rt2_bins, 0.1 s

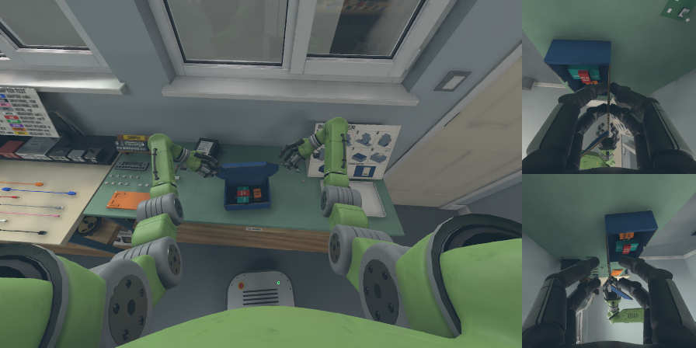R 602 -146 207, -2 70 -71, -100 2 5, 26, tips 18 -21 147, 18 21 147, -18 22 146, -18 -21 147. L 600 181 162, 0 -68 -73, 100 0 0, 0, tips 18 7 147, 18 -7 147, -18 -7 147, -18 7 146. Base. Camera 106 -5 847, 56 -4 -83, -6 -100 0

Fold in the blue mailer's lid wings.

0 128 136 119 128 128 128 202 128 128 128 128 128 128 128 128 128 128 128 128 128 128 128 128 128 128 255 128 128 128 128 128 128 128 128 128 128 128 128 128 128 128
